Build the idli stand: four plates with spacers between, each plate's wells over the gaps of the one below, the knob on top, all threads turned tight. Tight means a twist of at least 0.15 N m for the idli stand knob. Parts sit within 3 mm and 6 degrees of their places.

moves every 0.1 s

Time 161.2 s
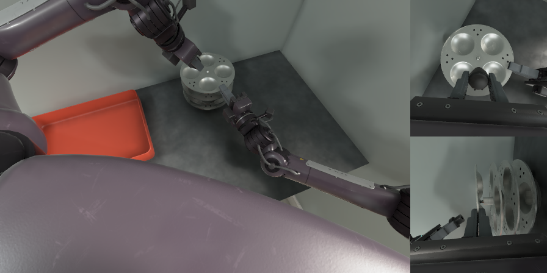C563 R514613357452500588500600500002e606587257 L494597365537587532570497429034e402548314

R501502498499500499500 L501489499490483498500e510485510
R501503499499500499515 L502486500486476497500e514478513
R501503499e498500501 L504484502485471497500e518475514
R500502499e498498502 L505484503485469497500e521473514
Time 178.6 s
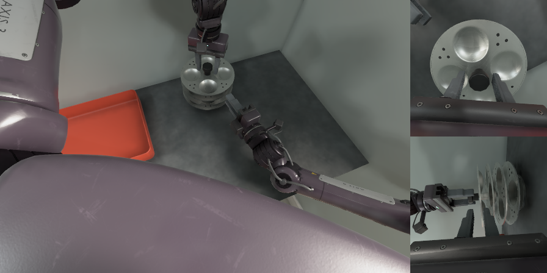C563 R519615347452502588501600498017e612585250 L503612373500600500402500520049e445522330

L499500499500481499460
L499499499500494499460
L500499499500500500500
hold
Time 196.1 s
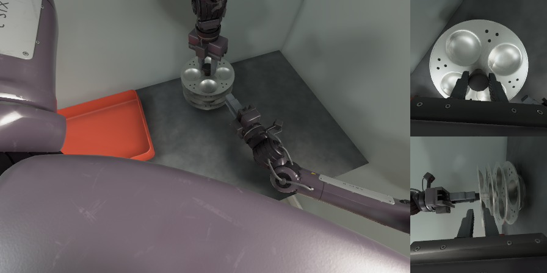C563 R519615347452502588501600498017e612585250 L503613374500600500580500440034e448517329

L499506498500555500500e503503501
L499506498500555500500e504503501
L499506498500555501500e503505502
L499506498500555501500e501506502
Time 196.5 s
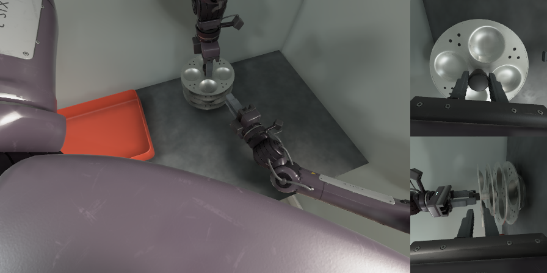C563 R519615347452502588501600498017e612585250 L503613374500600501511501401034e448517329

L499506498500554500500e501503501
L499506498500553500500e502506502
L499506498500545501500e503504501
L499505498499534501500
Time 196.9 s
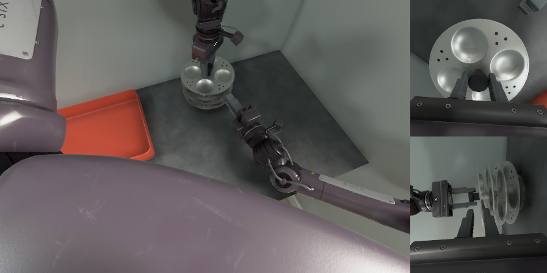C563 R519614347452502588501600498017e612585250 L503613374500600501444501417034e447517329

L499505498499520500500
hold
L498504498
hold
R500499499500500500523
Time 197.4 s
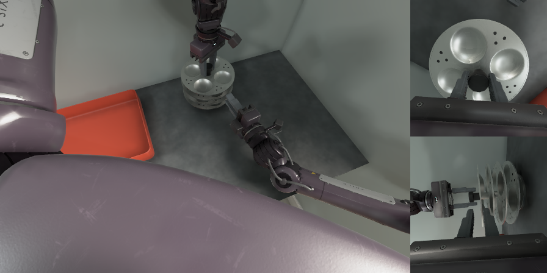C563 R519614347452502588501600498017e612585250 L503613374501600500436501423034e448516329

R502494495 L498503498
R504487491 L498502498500502501531
R507478484 L498501498
R510472479 L498500498
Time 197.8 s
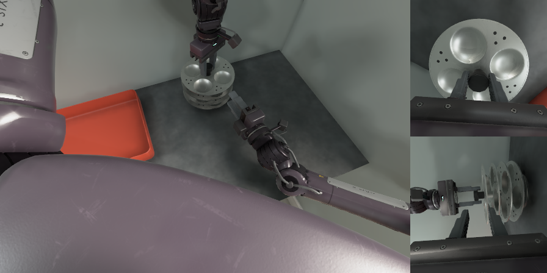C563 R521609343452502588501600498040e616582247 L503613374500600501435501424034e448516329

R510472479 L498499498
R507477483
R504486490 L499499499500500500500
R502494496 L500499499
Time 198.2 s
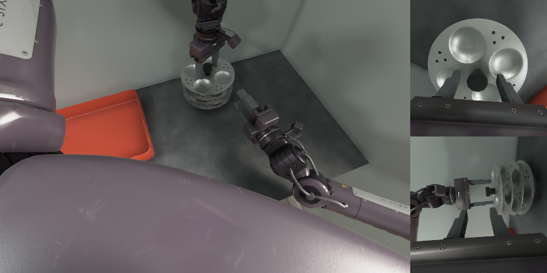C563 R525599336452502588501600498040e621576240 L502613374500600500435500424065e448516329

L500497499
L500493499
L499486499
L497479498
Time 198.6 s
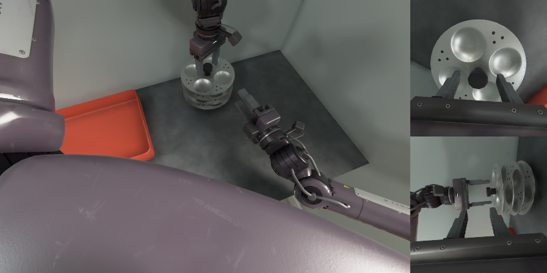C563 R525599336452502588501600498040e622576240 L503610373500600500435500424065e447514328

L494472494
L490468490
L484465486
L481466484
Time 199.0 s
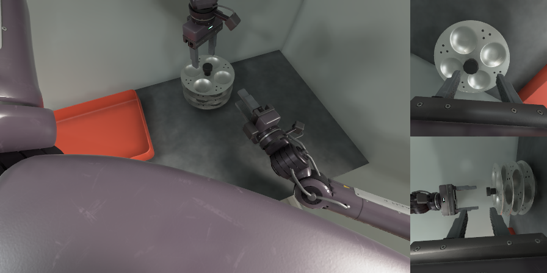C563 R525599336452502588501600498040e622576240 L498596370500600501435500424065e441507324

L484473487
L489483491
L495492495
hold
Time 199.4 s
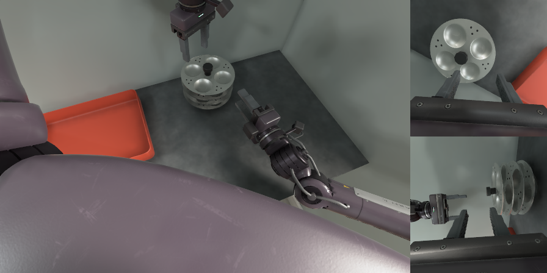C563 R525599336452502588501600498040e622576240 L494588366500600501435501424065e435503321

hold
hold
hold
hold
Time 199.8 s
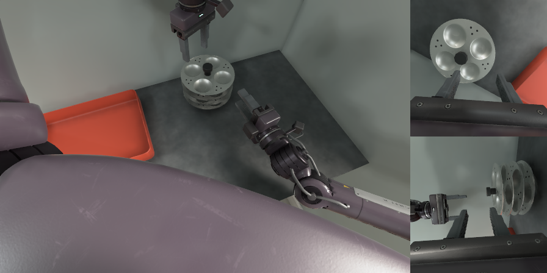C563 R525599336452502588501600498040e622576240 L494588366500600500435500424065e435503321

hold
hold
hold
hold
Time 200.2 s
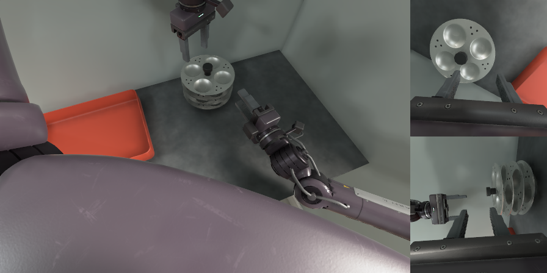C563 R525599336452502588501600498040e622576240 L494588366500600500435500424065e435503321

hold
hold
hold
hold
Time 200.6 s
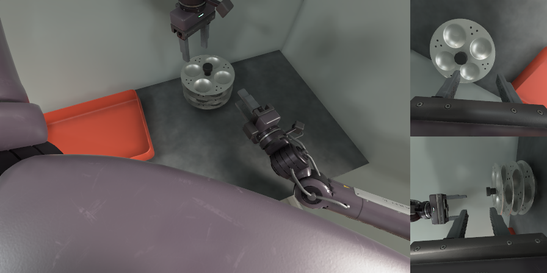C563 R525599336452502588501600498040e622576240 L494588366500600500435500424065e435503321

done
